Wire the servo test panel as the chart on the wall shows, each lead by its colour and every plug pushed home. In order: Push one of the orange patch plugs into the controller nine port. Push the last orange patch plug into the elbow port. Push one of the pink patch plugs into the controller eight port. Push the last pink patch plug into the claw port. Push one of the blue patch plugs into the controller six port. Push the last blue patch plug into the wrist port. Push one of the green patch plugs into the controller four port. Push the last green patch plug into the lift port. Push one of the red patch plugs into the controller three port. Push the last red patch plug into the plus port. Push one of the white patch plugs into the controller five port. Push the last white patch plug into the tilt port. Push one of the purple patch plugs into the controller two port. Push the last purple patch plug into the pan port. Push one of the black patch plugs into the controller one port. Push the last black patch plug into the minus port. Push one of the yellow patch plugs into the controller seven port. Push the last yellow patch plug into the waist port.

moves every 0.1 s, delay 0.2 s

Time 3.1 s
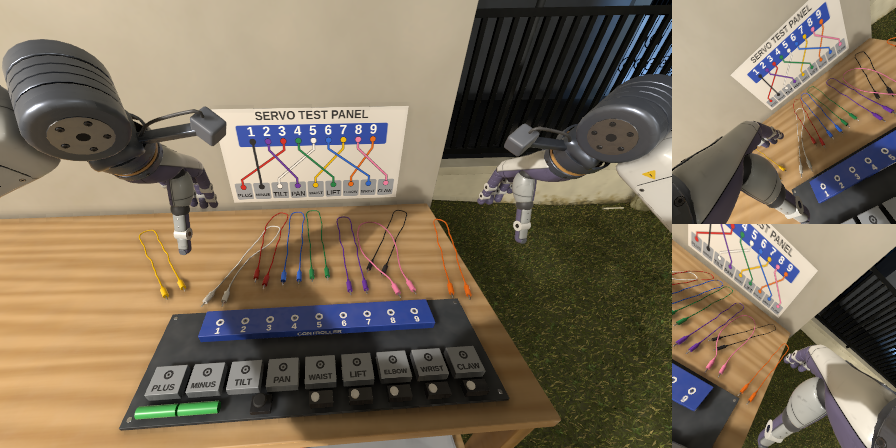C537 R572572355500600500491500600096t515488623i521606624m504606625r487607622l472604602e626571285 L446564337500600500509500400096t515512623i521394624m504394625r487393622l472396602e377545278 E496536

hold
Lm500502500
Li498500500m500519499r500511501l500502501
Li496500500m500544485r500542494l502524507
Li495500500m501555462r502563467l506554496
Lm502541456r503551448l507561468
Li498500500m502518469l505539455
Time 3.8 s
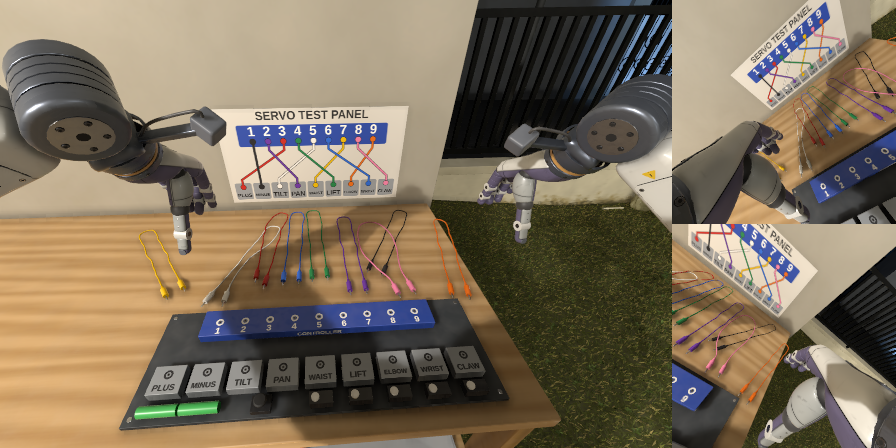C537 R572572355500600500491500600096t515488623i521606624m504606625r487607622l472604602e626571285 L445564337500600500509500400081t515512623i517394624m504439609r488437613l474423609e377545278 E496536

Lm501504487l501510465
Lm500501494l500499484
Lm500500496r500499495l500499494
Lm500500497 B500500497
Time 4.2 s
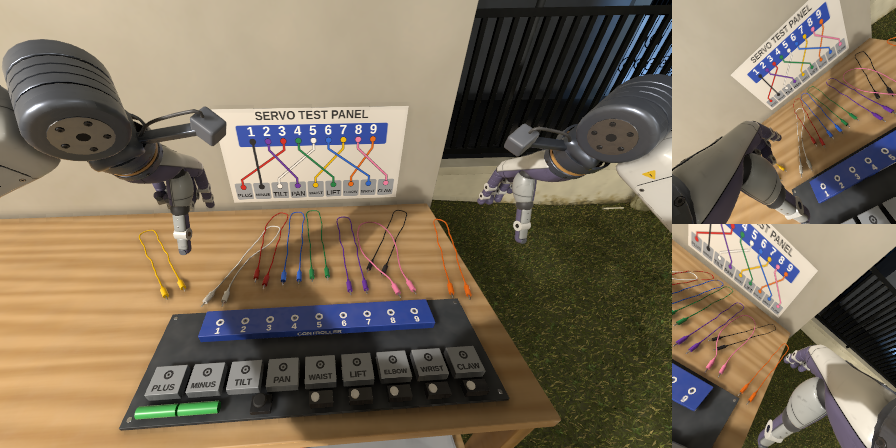C537 R572572355500600500491500600096t515488623i521606624m504606625r487607622l472604602e626571285 L445564337500600500509500400072t515512623i515395624m506457577r490461571l478461563e377545278 E496536

B500500490
B500500480
B500500469
B500500459
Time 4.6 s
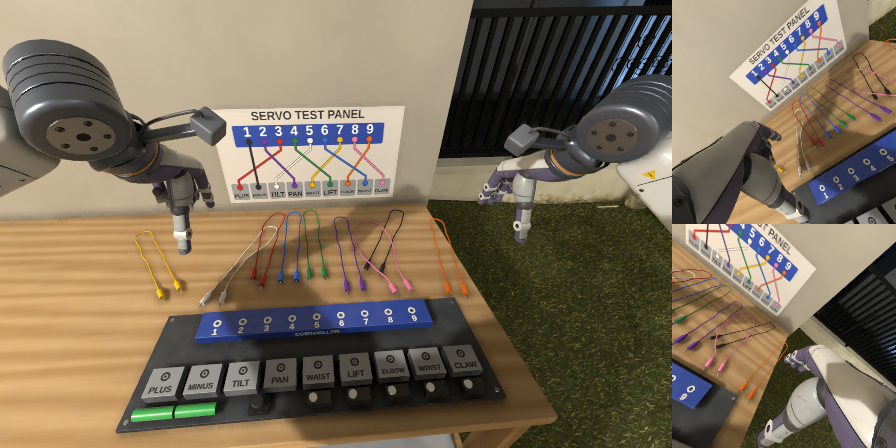C537 R572572354500600500491500600096t515488623i521606624m504606625r487607622l472604602e626571285 L446564337500600500509500400072t515512623i515394624m506457575r490460566l478461560e377545278 E496536

B500500451
B500500443
B500500435
B500500429
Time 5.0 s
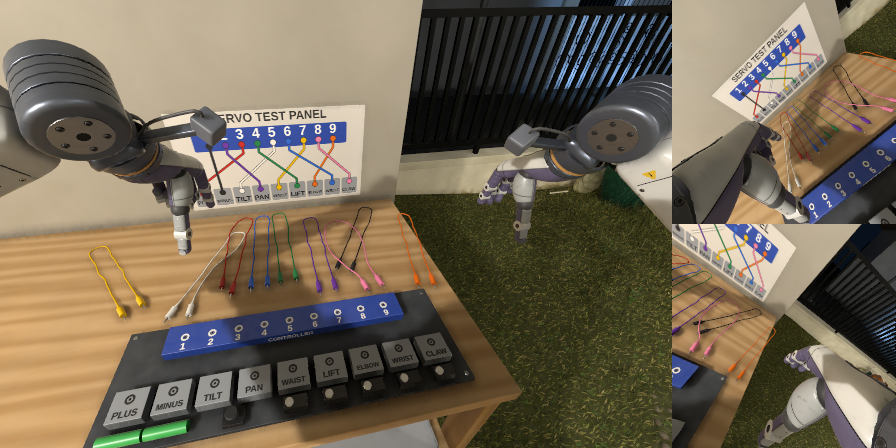C537 R572572354500600500491500600096t515488623i521606624m504606625r487607622l472604602e626571285 L446564337500600500509500400072t515512623i515394624m506457575r490460566l478461560e377545278 E496536

B500500425
B500500421
B500500418
B500500418
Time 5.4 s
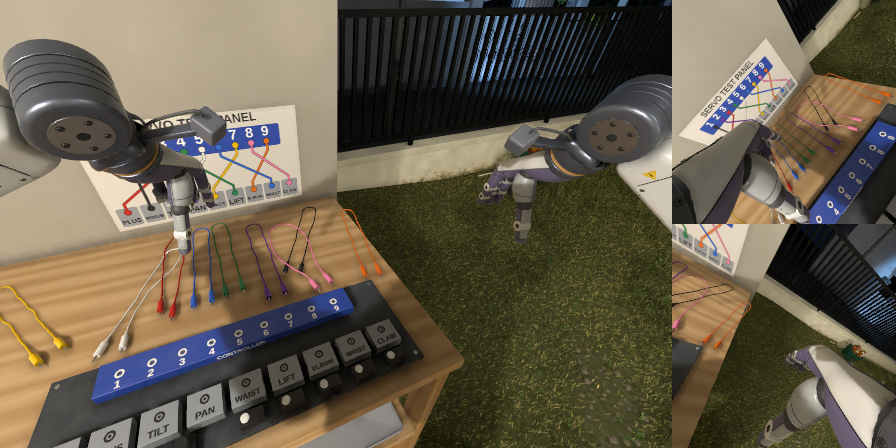C537 R572572354500600500491500600096t515488623i521606624m504606625r487607622l472604602e624571289 L446564337500600500509500400072t515512623i515394624m506457575r490460566l478461560e375545274 E496536

B500500417
B500500420
B500500423
B500500426
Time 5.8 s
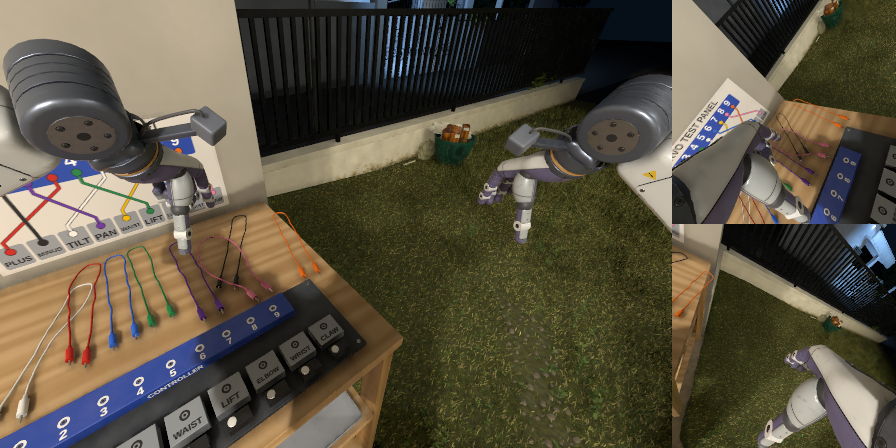C537 R572572354500600500491500600096t515488623i521606624m504606625r487607622l472604602e626571285 L445564337500600500509500400072t515512623i515394624m506457575r490460566l478461560e377545278 E496536

B500500432
B500500438
B500500446
B500500455
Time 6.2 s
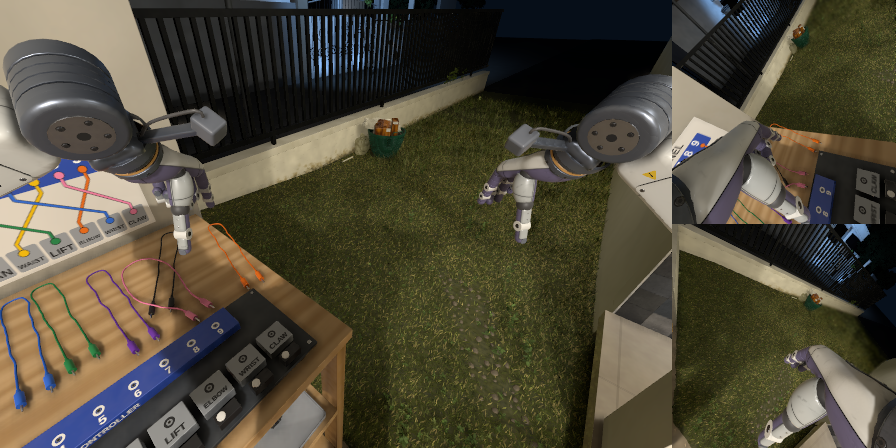C537 R572572354500600500491500600096t515488623i521606624m504606625r487607622l472604602e626571285 L445564337500600500509500400072t515512623i515394624m506457575r490460566l478461560e377545278 E496536

B500500464
B500500473
B500500484
B500500494
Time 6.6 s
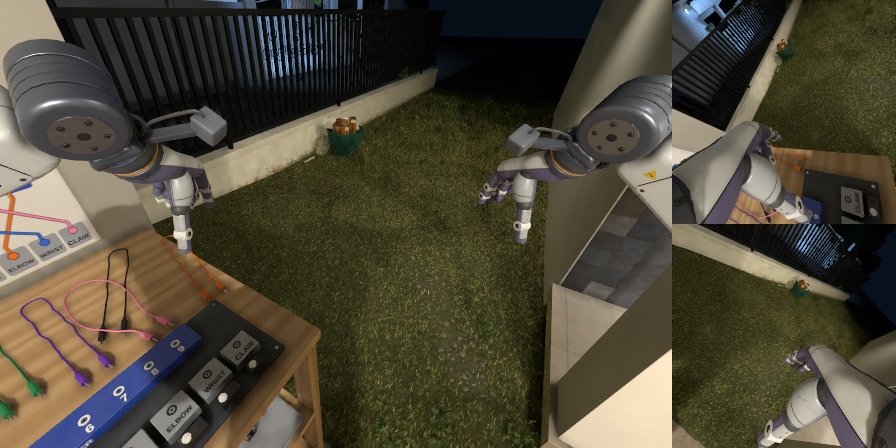C537 R572572355500600500491500600096t515488623i521606624m504606625r487607622l472604602e626571285 L445564337500600500509500400072t515512623i515394624m506457575r490460566l478461560e377545278 E496536

hold
hold
hold
hold
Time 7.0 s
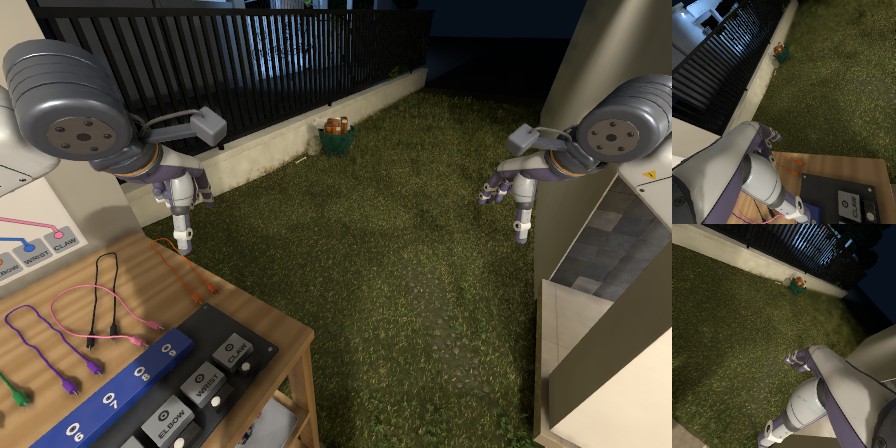C537 R572572355500600500491500600096t515488623i521606624m504606625r487607622l472604602e626571285 L446564337500600500509500400072t515512623i515394624m506457575r490460566l478461560e377545278 E496536

E503501
E520507
E551516
E585527
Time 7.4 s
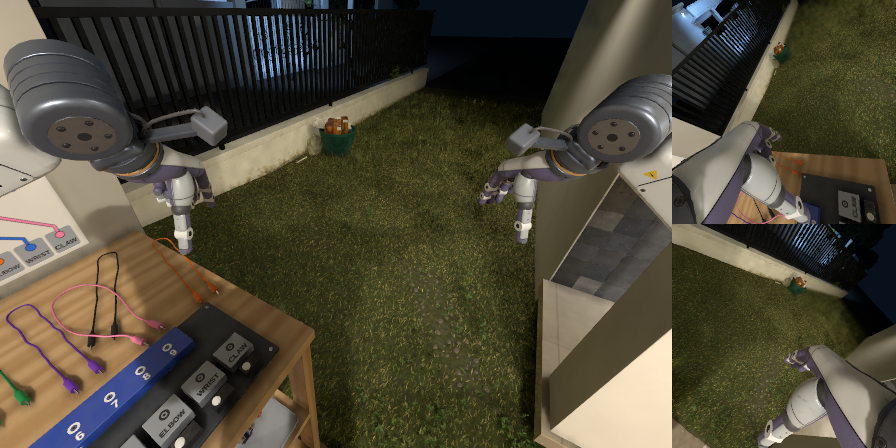C537 R575572353500600500493500600096t515488623i521606624m504606625r487607622l472604602e627571283 L448564338500600500507500400072t515512623i515394624m506457575r490460566l478461560e378545280 E497536

E613536
E624540
E619538
E595530
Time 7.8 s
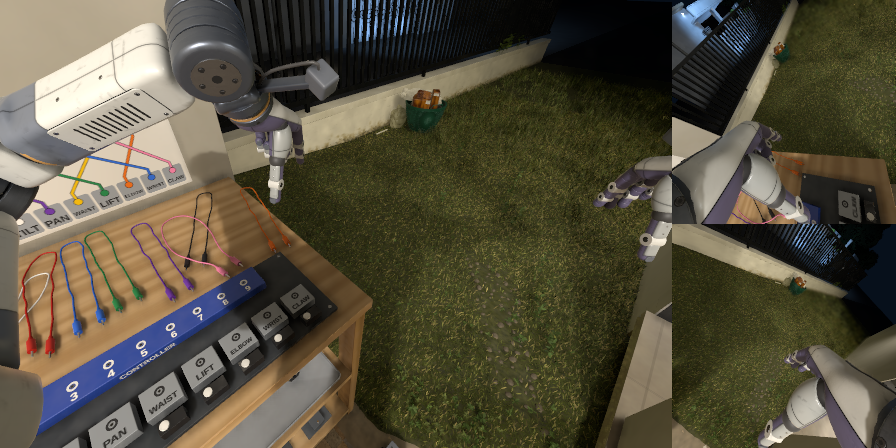C545 R619569315500600500533500594096t515488623i521606624m504606625r487607622l472604602e638568229 L496561351500600500467500406072t515512623i515394624m506457575r490460566l478461560e409542326 E521544

E559519
hold
hold
hold
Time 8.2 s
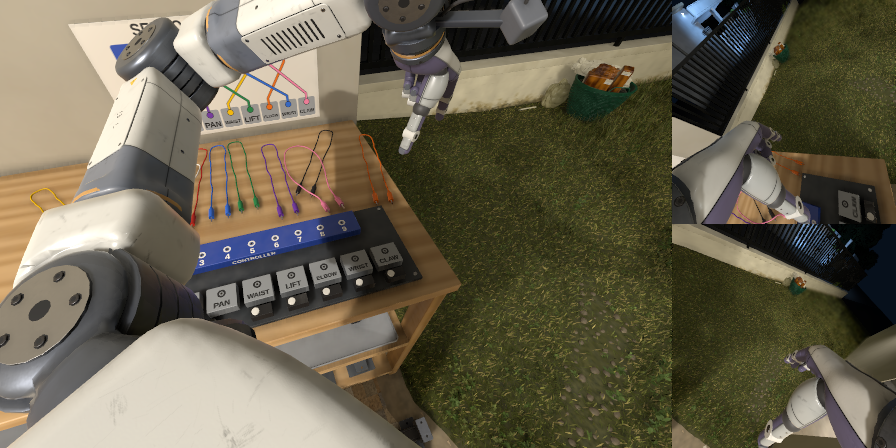C551 R640567274500600500562500579096t515488623i521606624m504606625r487607622l472604602e631566187 L535559347500600500438500421072t515512623i515394624m506457575r490460566l478461560e445540351 E539550

hold
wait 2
R492506501502500504500
R484514503504499509500
R475521504507499513500
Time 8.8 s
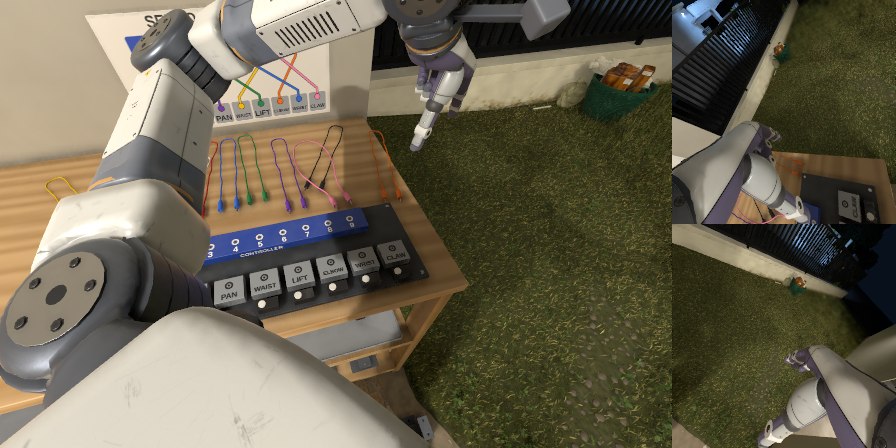C551 R640567272500600500563500578096t515488623i521606624m504606625r487607622l472604602e631566185 L537559347500600500437500422072t515512623i515394624m506457575r490460566l478461560e446540352 E540550

R469526505509499516500
R463531506511499520500
R458535506512498522500
R456536506512498523500
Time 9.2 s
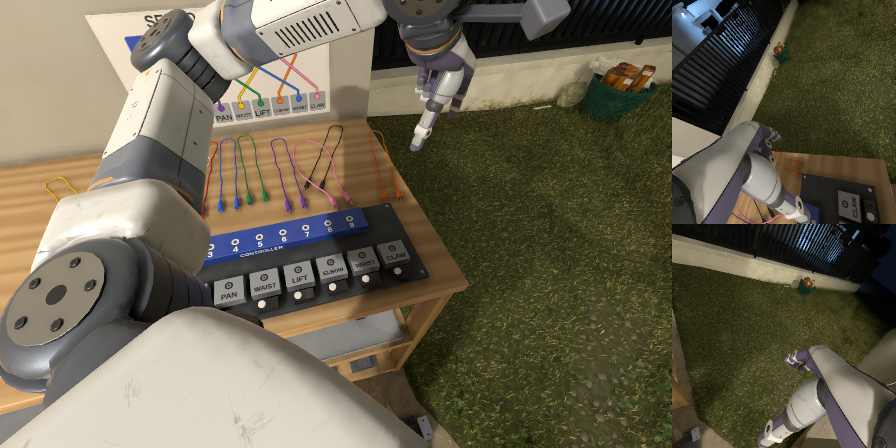C551 R626578275475596512560505580096t515488623i521606624m504606625r487607622l472604602e628571177 L537559347500600500437500422072t515512623i515394624m506457575r490460566l478461560e446540352 E540550

R456536507512498524500
R456537508512499524500
R457536507512499523500
R461533506511499521500
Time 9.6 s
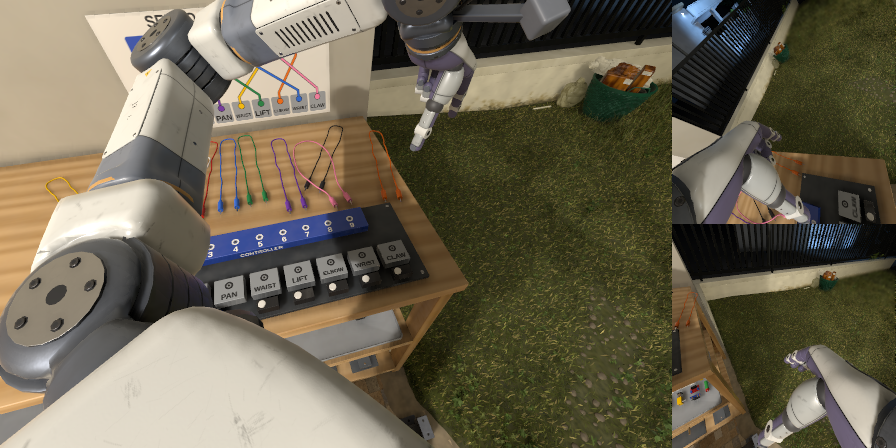C551 R606592278445579526555512583096t515488623i521606624m504606625r487607622l472604602e623576165 L537559347500600500437500422072t515512623i515394624m506457575r490460566l478461560e446540352 E540550

R466529506510499518500
R473523505508499514500
R480517504505499510500
R489509502503500506500
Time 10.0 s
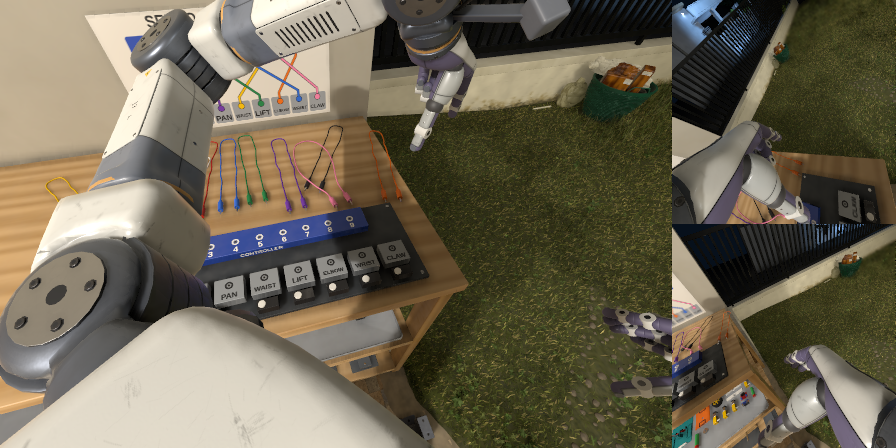C551 R590604280426558534550514585096t515488623i521606624m504606625r487607622l472604602e617583160 L537559347500600500437500422072t515512623i515394624m506457575r490460566l478461560e446540352 E540550

hold
hold
hold
L501500501
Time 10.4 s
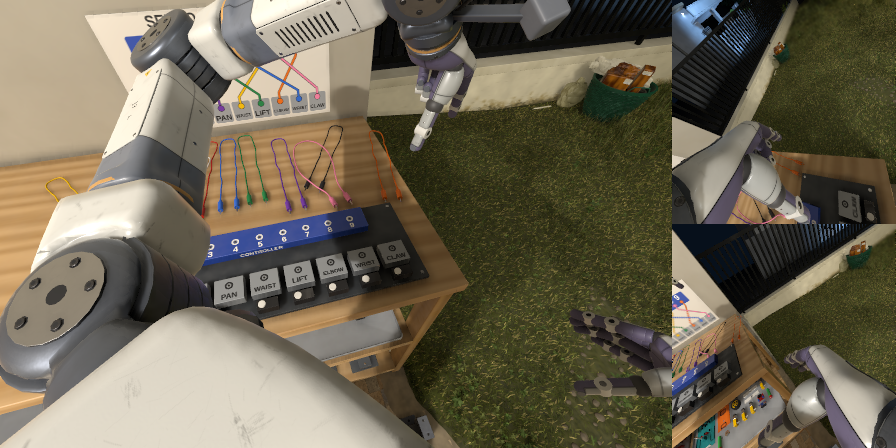C551 R587606281423553535549515586096t515488623i521606624m504606625r487607622l472604602e616585160 L537559347500600500437500422072t515512623i515394624m506457575r490460566l478461560e446540352 E540550

L503499503500499498500
L507497507501498495500
L512495513502496491500e498498499
L518493520503495487500e496498499
L522489526504494483500e495499499
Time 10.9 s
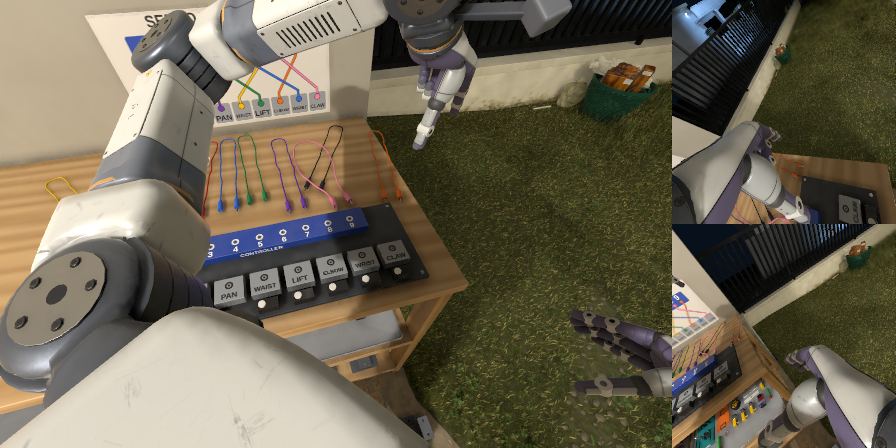C551 R587606281423553535549515586096t515488623i521606624m504606625r487607622l472604602e616585160 L539558349505600501439504421072t515512623i515394624m506457575r490460566l478461560e446540352 E540550

L523486531505493480500e494501499
L524482535507493478500e493500499
L524479539508494476500e493501499
L523475540510496475500e492501499
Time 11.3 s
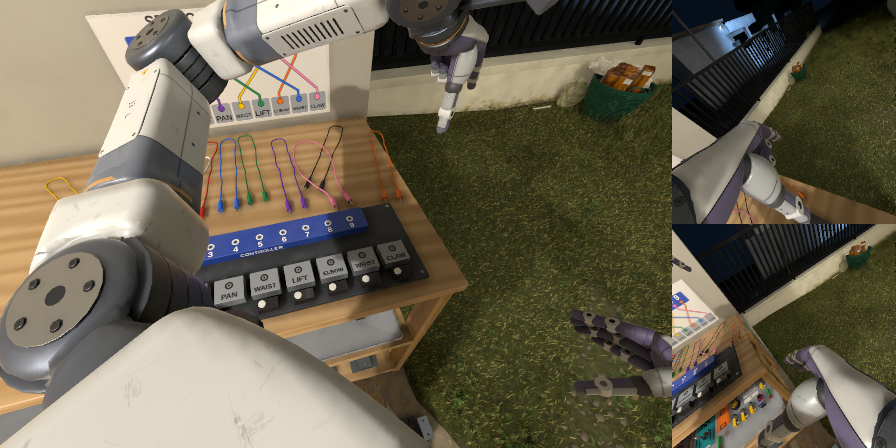C551 R587606281423553535549515586096t515488623i521606624m504606625r487607622l472604602e616585160 L549553361529595509450523417072t515512623i515394624m506457575r490460566l478461560e444540352 E540550

L520473540511498475500e490499498
L517471538513501475500e490500498
L513473534514504477500e490501498
L510476528515508480500e489502498
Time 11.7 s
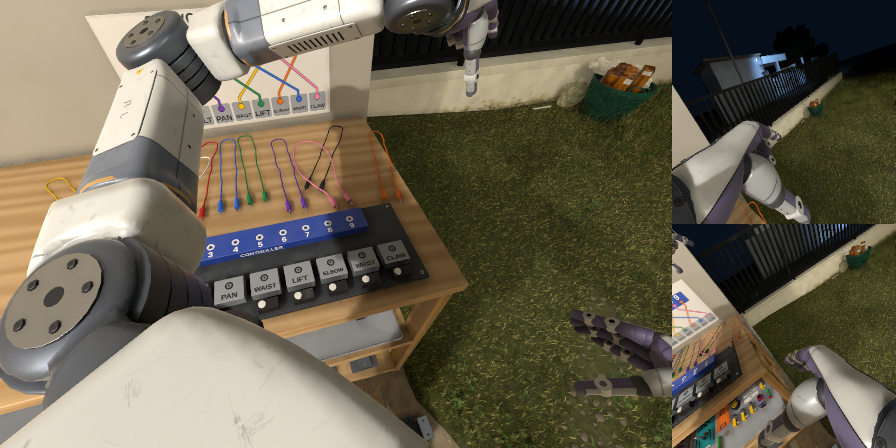C551 R587606281423553535549515586096t515488623i521606624m504606625r487607622l472604602e616585160 L560540380561575525468553421072t515512623i515394624m506457575r490460566l478461560e441539351 E540550

L506482521515511483500e490503498
L503489515514514488500e490503498
L501499509512516493500e491503498
L498509505511517498500e492502498
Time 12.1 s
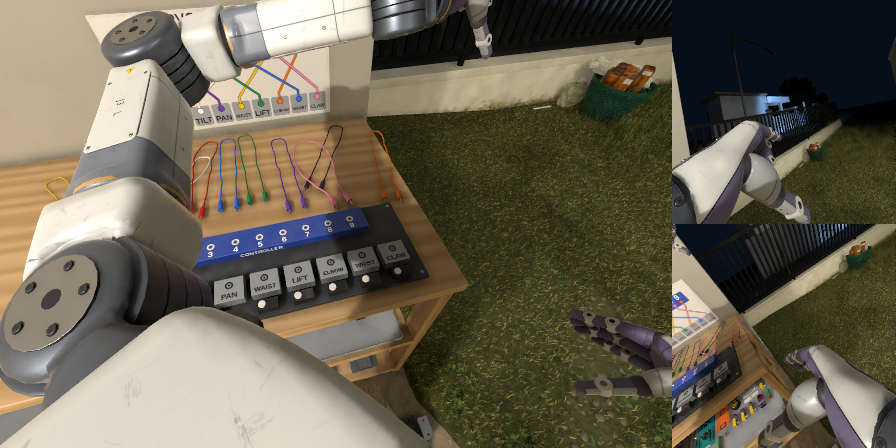C551 R587606281423553535549515586096t515488623i521606624m504606625r487607622l472604602e616585160 L563532389579554529473573437072t515512623i515394624m506457575r490460566l478461560e437540350 E540550

L496519501509517502500e492502498
L493527499507517507500e492502498
L489534499505516510500e492502498
L486536499503514512500e493501498
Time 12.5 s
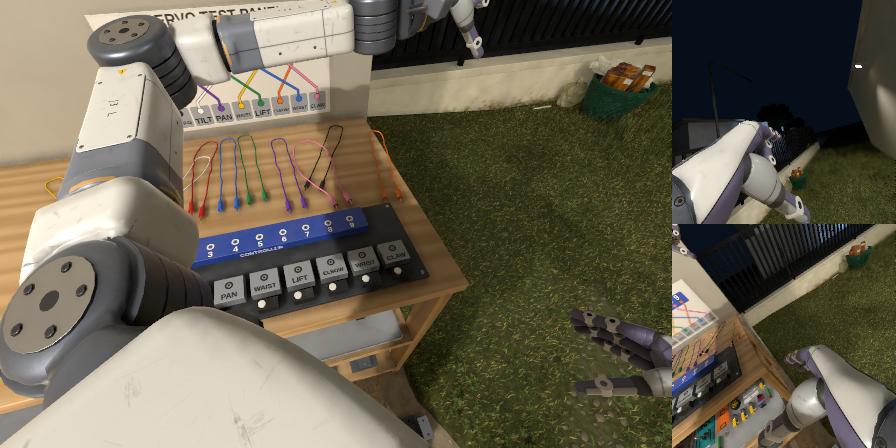C551 R587606281423553535549515586096t515488623i521606624m504606625r487607622l472604602e616585160 L563537391584551516460580456072t515512623i515394624m506457575r490460566l478461560e433540349 E540550

L484539499501512514500
L483538500500510515500
L483534501499508513500e495499498
L484529501499507512500e496503499
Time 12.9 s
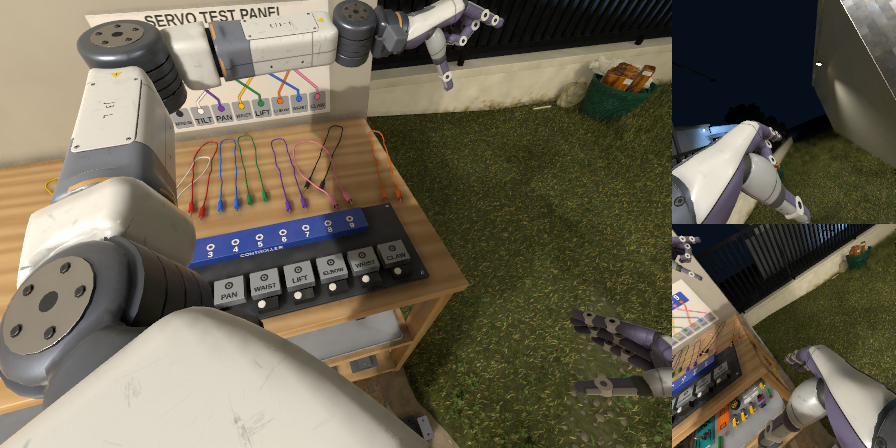C551 R587606281423553535549515586096t515488623i521606624m504606625r487607622l472604602e616585160 L556553389576565502439572469072t515512623i515394624m506457575r490460566l478461560e431540348 E540550

L486524501499505510500e496504499
L490515501499503507500e498499499
L495509500e499497499
Le500499500
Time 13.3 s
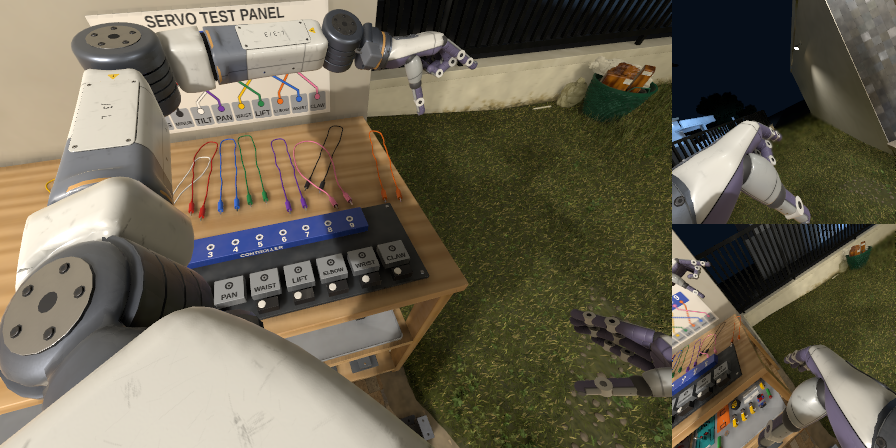C551 R587606281423553535549515586096t515488623i521606624m504606625r487607622l472604602e616585160 L549566389564577495425560474072t515512623i515394624m506457575r490460566l478461560e429541347 E540550

L500500500500500501500
hold
hold
L495511503500500501500t500492502i500507502
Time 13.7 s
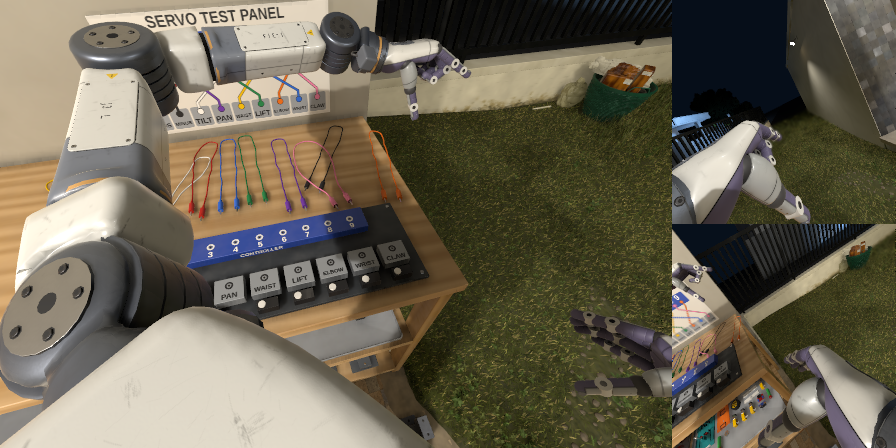C551 R587606281423553535549515586096t515488623i521606624m504606625r487607622l472604602e616586160 L549567389563578494424559474072t515512623i515394624m506457575r490460566l478461560e429541347 E540550

L490523506500501503500t500488501i500511501
L484536509498504511500t500489501i500512501
L481545511496506519500t500490498i500512495
L479553512495508525500t500491493i500512487
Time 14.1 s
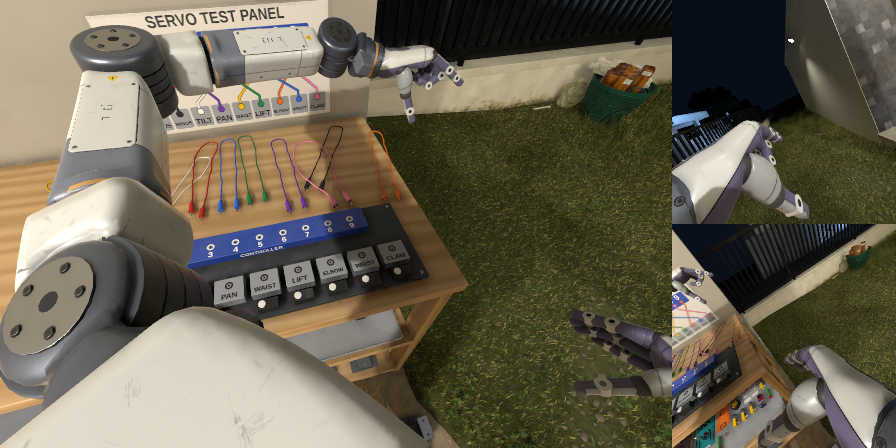C551 R587606281423553535549515586096t515488623i521606624m504606625r487607622l472604602e616586160 L546573391560580493421556474058t515503625i515404626m506457575r490460566l478461560e429543348 E540550

L478557513495508527500t500488486i501513483
L479557512495508527500t501489484i501510487
L483553510495507525500t501488488i501510494
L490544506497506518500t501488494i501510499
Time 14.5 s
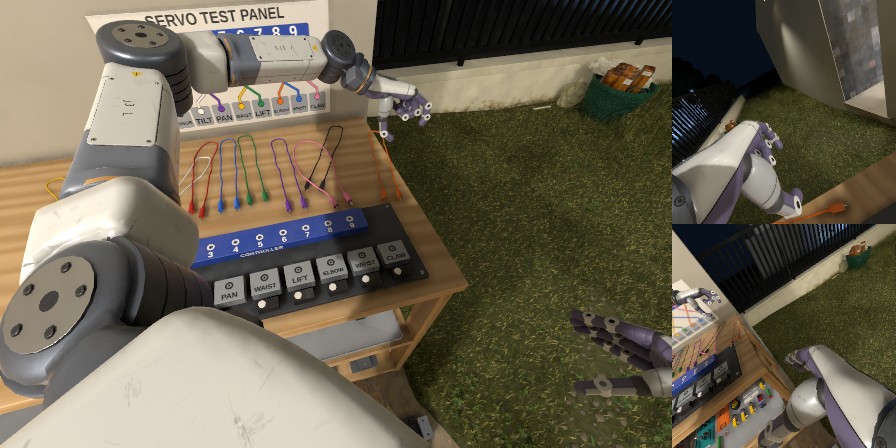C551 R587606281423553535549515586096t515488623i521606624m504606625r487607622l472604602e616586160 L535596395527594481405524481035t516489615i516421610m506457575r490460566l478461560e440542351 E540550

L496532503499504511500t501490498i501510500
L498517501t501491500i501505500
L499505500500500502500t500499501i500501500
Lt500500499i501504498m500500498r500500498l500500498
